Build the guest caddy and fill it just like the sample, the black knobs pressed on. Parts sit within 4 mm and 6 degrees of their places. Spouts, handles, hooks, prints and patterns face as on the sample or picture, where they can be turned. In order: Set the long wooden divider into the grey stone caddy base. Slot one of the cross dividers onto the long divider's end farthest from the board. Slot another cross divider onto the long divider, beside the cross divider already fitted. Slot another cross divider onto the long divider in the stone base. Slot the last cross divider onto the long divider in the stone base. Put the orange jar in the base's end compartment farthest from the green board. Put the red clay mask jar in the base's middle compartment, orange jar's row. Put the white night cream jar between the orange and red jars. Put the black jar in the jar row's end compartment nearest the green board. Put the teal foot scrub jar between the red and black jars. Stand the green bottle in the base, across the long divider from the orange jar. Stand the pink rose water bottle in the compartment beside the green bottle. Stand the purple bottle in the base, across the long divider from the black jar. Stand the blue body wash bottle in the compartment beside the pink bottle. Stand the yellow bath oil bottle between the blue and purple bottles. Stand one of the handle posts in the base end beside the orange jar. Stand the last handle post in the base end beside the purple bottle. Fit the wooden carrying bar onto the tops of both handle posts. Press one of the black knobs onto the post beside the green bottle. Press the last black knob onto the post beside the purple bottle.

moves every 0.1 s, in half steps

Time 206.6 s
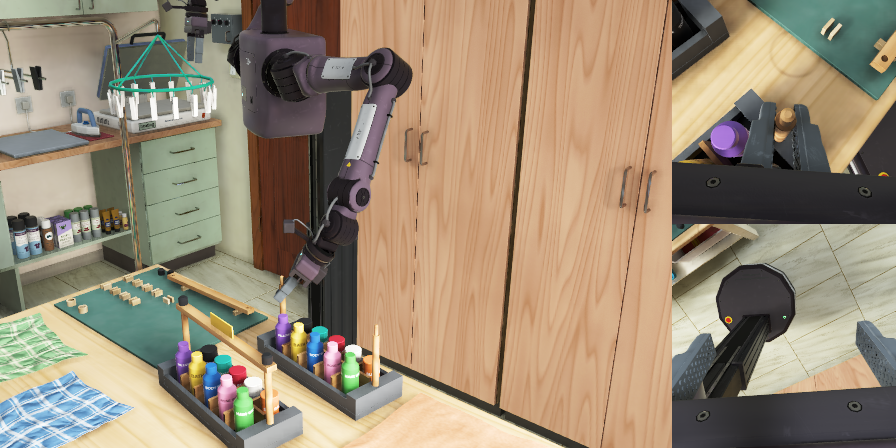C521 R387571800491599489462506592110e448523856 L462677606438578507512501599012e523559642

hold
hold
L500520502
L500512502
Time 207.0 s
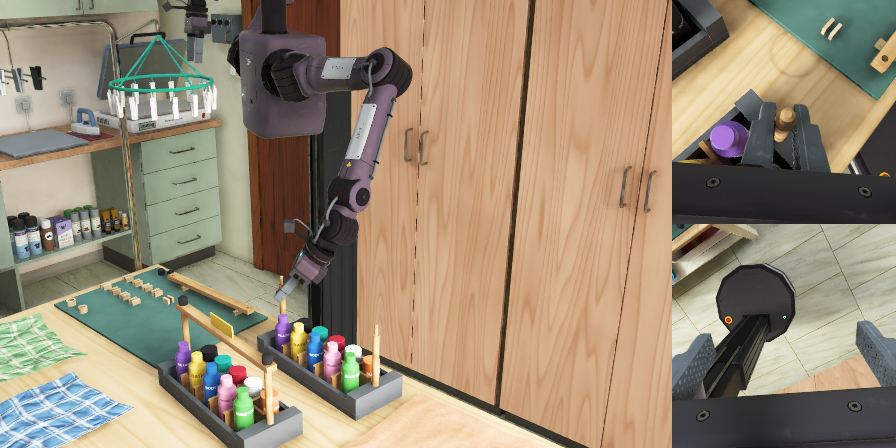C521 R387571800491599490462506592110e448523856 L462677606438578506512501599012e523558643

L500506502e505502505
L500500502501498498517
L500498502
L500498502500500500500
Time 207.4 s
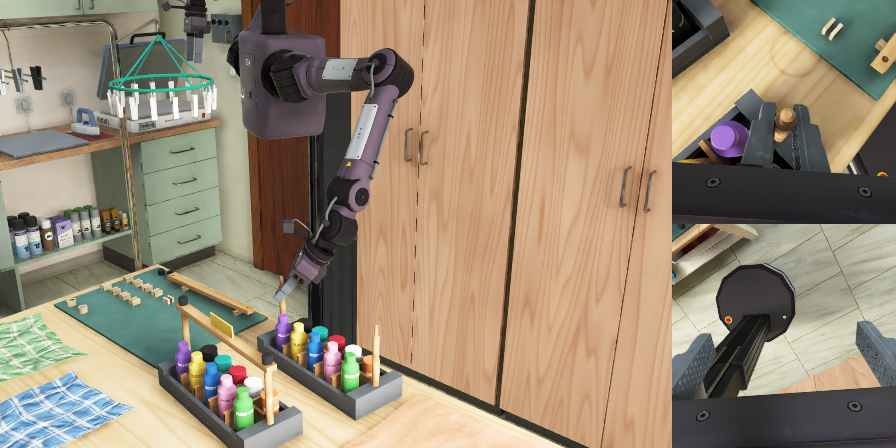C521 R387571798491599490462506592110e448523856 L462677606438578507511500599017e524558644

hold
hold
hold
hold
hold
